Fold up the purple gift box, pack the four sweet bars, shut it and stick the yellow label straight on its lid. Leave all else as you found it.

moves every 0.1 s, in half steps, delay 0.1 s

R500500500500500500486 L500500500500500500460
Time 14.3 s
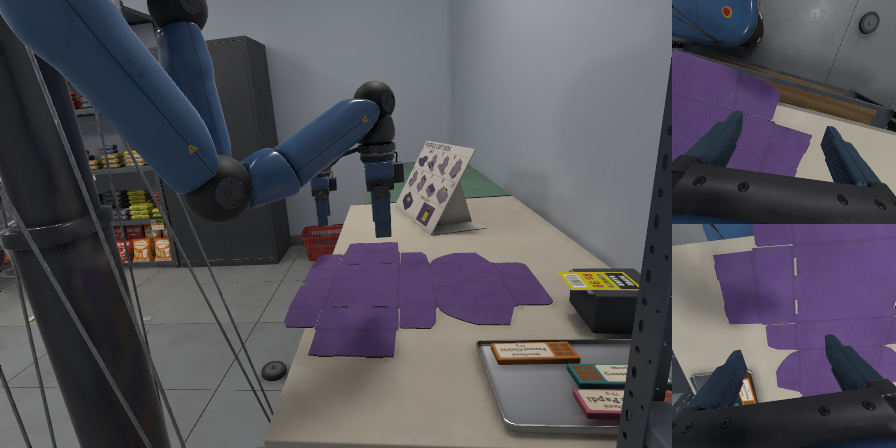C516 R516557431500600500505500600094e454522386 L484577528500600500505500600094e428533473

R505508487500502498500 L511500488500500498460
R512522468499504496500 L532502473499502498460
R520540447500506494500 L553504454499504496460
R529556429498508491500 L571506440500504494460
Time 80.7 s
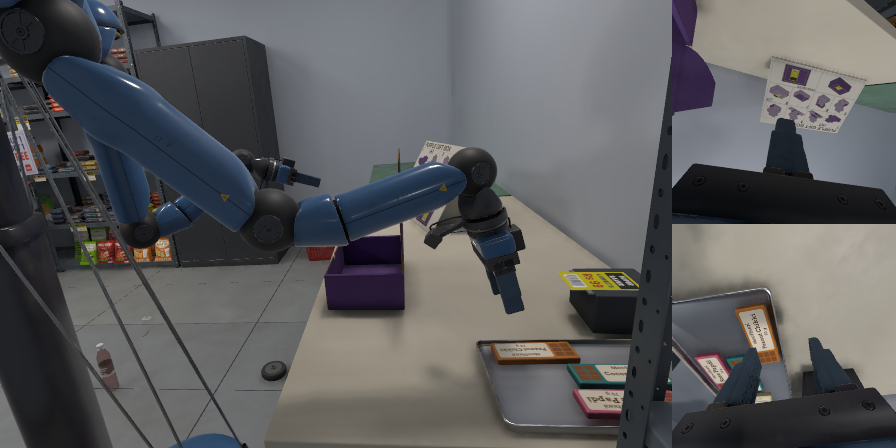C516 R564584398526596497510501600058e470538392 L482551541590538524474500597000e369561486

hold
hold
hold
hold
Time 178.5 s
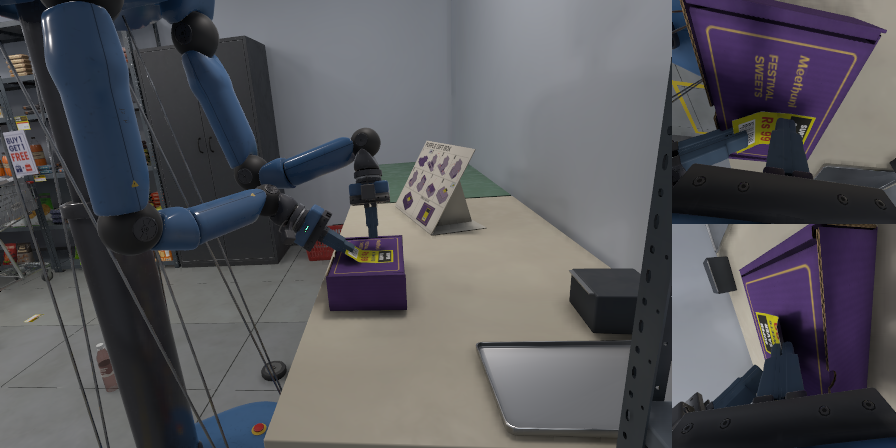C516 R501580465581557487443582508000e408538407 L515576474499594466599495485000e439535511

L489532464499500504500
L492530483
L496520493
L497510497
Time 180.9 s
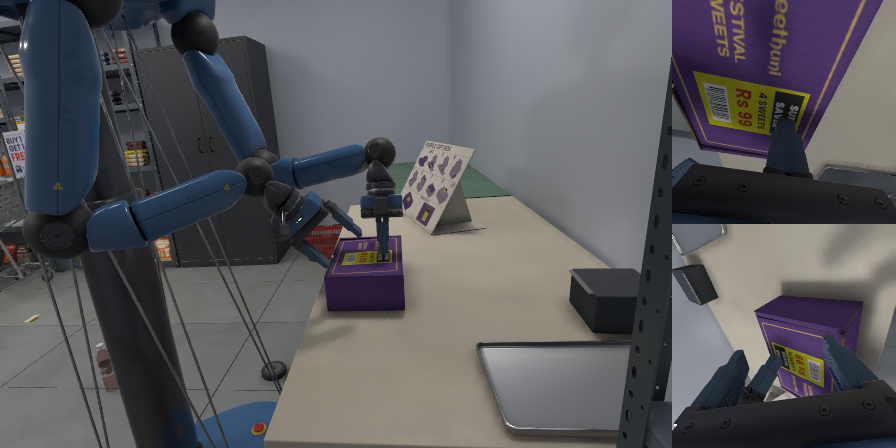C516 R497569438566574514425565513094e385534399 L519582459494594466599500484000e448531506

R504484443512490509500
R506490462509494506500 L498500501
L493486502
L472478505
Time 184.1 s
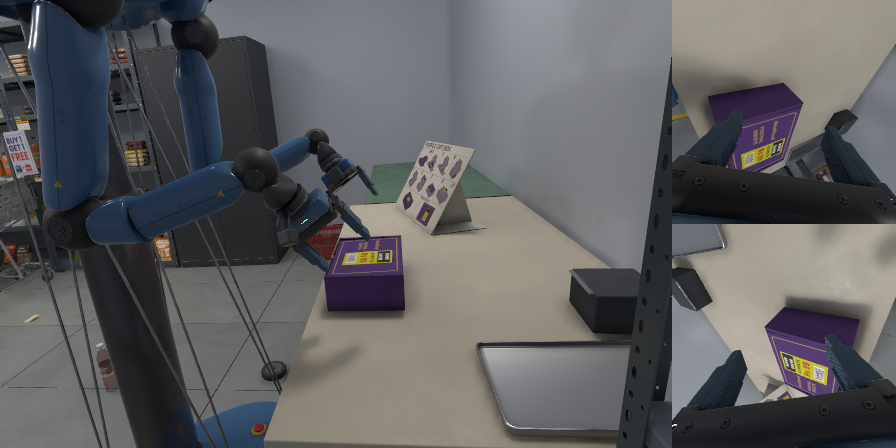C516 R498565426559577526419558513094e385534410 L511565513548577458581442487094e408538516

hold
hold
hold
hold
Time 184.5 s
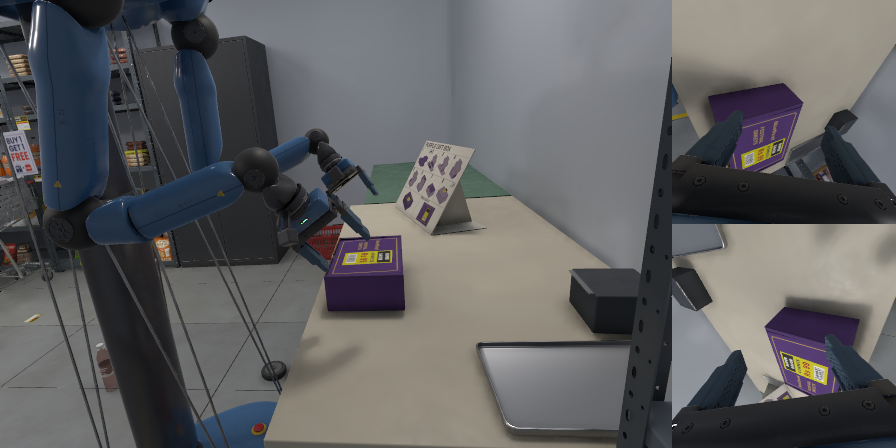C516 R498565426559577526419558513094e385534410 L511565513548577458581443487094e408538516

hold
hold
hold
hold
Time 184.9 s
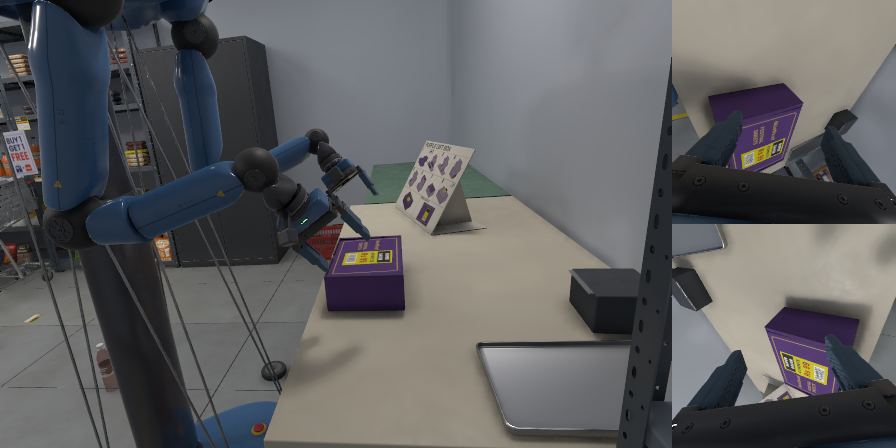C516 R498565426559577526419558513094e385534410 L511565513548577458581443487094e408538516

done
